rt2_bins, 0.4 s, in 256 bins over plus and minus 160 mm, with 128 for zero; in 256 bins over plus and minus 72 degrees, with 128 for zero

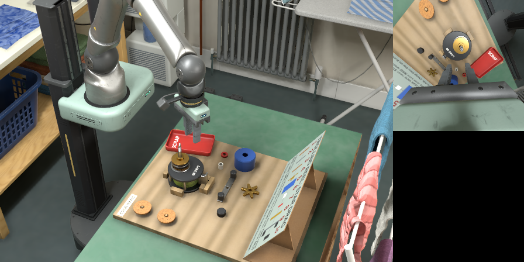R 492 -231 187, 1 0 -100, -86 52 -1, 32. Camera 992 -1269 1190, -32 69 -65, 91 42 -1

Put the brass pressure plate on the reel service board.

0 107 109 128 128 128 128 181
